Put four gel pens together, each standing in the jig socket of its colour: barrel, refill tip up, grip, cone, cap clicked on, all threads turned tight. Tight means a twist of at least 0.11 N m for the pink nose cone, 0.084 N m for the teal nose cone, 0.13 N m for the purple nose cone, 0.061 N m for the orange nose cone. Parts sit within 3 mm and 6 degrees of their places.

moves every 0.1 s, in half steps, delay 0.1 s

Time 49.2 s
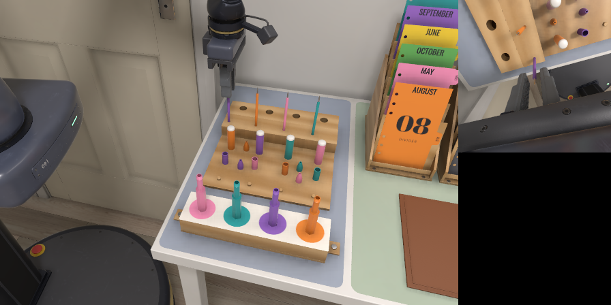C543 R497609417499600500474500403019e447485397

R500498500500502500487
hold
R498500498500500500500
hold
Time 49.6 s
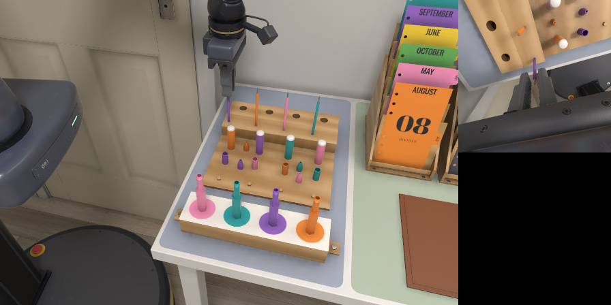C543 R498609417499600500473500404009e447485397

hold
hold
R498482498
R500460498
R500432498
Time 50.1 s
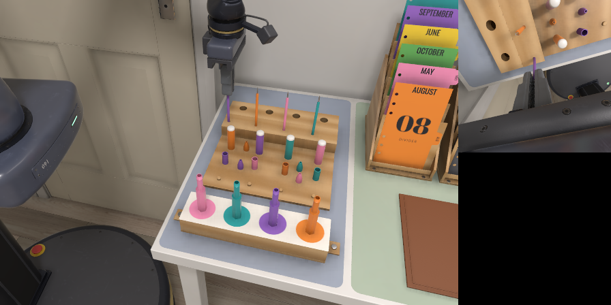C543 R497608417499600500473500404005e446485396

R499410494
R503402479
R508408460
R514424437
